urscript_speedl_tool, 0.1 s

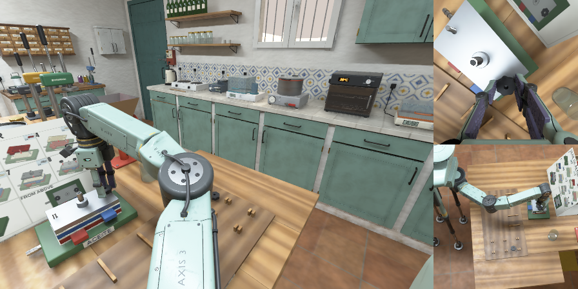R -341 382 507, 0 100 0, -9 0 100, 36. Base. Camera 1368, 0 43 90, 100 0 0

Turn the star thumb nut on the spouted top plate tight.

speedl(in_tool([0.000, 0.000, 0.000, 0.04, 0.00, 2.09]), a=5)
rq_move(192)
set_base([0.000, 0.000, 0.00])
